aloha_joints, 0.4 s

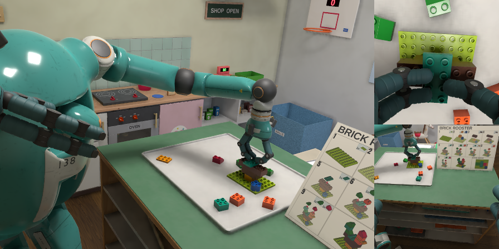R joints 31 61 50 128 -64 94 -94, 338 -285 412, 48 75 -46, 85 -53 2, 126, tips 0 -75 146, 12 74 147, -12 74 147. L joints 61 59 -33 80 -110 99 -9, 543 365 82, 0 0 -100, 83 -56 0, 10, tips 0 15 129, 12 -12 130, -12 -12 130. Torso joints 454. Base. Camera 614 -641 591, -27 89 -38, 95 31 6
[1.072, 1.035, -0.574, 1.397, -1.926, 1.726, -0.157, 0.08, 0.000, 0.015, 0.129, 0.012, -0.012, 0.130, -0.012, -0.012, 0.130, 0.535, 1.072, 0.866, 2.239, -1.109, 1.648, -1.642, 1.00, 0.000, -0.075, 0.146, 0.012, 0.074, 0.147, -0.012, 0.074, 0.147, 0.454, 0.000, 0.000, 0.000]

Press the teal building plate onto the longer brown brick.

[1.051, 1.027, -0.583, 1.394, -1.938, 1.697, -0.163, 0.01, 0.000, 0.010, 0.127, 0.012, -0.008, 0.128, -0.012, -0.008, 0.128, 0.538, 1.074, 0.860, 2.237, -1.111, 1.646, -1.642, 1.00, 0.000, -0.075, 0.146, 0.012, 0.074, 0.147, -0.012, 0.074, 0.147, 0.453, 0.000, 0.000, 0.000]
